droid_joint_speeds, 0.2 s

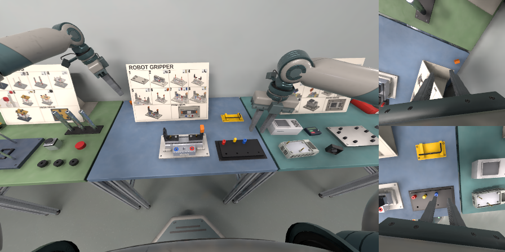R joints 95 62 -85 127 97 -96 80, 472 -314 118, 0 0 -100, -26 -96 0, 33. L joints 103 45 -99 73 109 -79 -33, 741 329 160, 14 -26 -96, 86 50 -1, 49. Torso joints 650. Base. Camera 134 -5 524, 67 -4 -74, -6 -100 0

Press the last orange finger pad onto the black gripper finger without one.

[0.00, 0.00, 0.00, 0.01, 0.00, 0.00, 0.01, 0.74, -0.29, -0.38, 0.00, -0.94, 0.04, 0.12, -0.32, 0.62, 0.000, 0.000, 0.000, 0.00]
